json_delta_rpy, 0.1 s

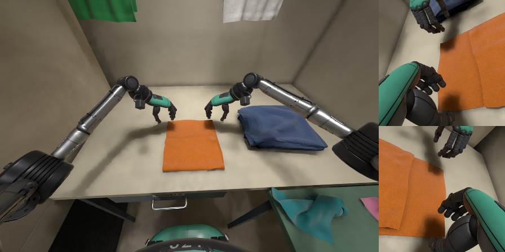R 566 -157 935, 0 0 -100, 37 93 0, 47, tips 15 16 125, 21 78 126, 4 78 126, -13 78 122, -28 80 109. L 565 84 935, 1 -1 -100, -37 93 -1, 46, tips 14 -16 125, 21 -78 125, 4 -78 125, -13 -78 121, -27 -80 109. Base. Head -3 41. Camera 119 -4 1344, 69 -4 -72, -5 -100 0

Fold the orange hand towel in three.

{"right": {"position": {"x": 6.7, "y": 1.6, "z": -1.8}, "rotation": {"roll": 0.0, "pitch": -0.2, "yaw": -3.9}}, "left": {"position": {"x": 7.0, "y": -1.5, "z": -1.0}, "rotation": {"roll": -0.1, "pitch": 0.0, "yaw": 4.0}}}
